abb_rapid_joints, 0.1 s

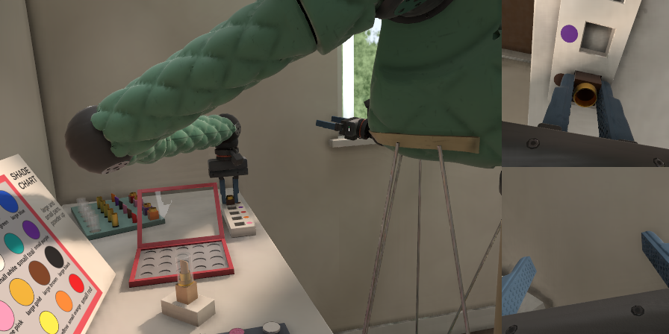R joints -25 88 -31 136 -72 -74 129, 510 -449 1004, 99 -2 17, -2 -100 1, 110. L joints 60 28 -87 108 61 -87 -145, 627 -21 819, 0 0 -100, 70 71 0, 24. Torso joints 765. Base. Camera -110 883 1155, 57 -79 -20, -82 -58 -5
T_ROB_R: MoveAbsJ [-24.6,88.3,-31.0,136.3,-72.0,-73.6,128.7], vmax, fine, tool0;
T_ROB_R: g_MoveTo 110.0;
T_ROB_L: MoveAbsJ [60.4,28.3,-87.3,108.1,61.3,-87.1,-144.6], vmax, fine, tool0;
T_ROB_L: g_MoveTo 23.9;
Set_torso [765.4];
Set_base [0.0,0.0,0.0];

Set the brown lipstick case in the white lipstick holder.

T_ROB_L: MoveAbsJ [60.4,28.3,-87.3,108.0,61.4,-87.2,-144.6], vmax, fine, tool0;
T_ROB_L: g_MoveTo 38.9;
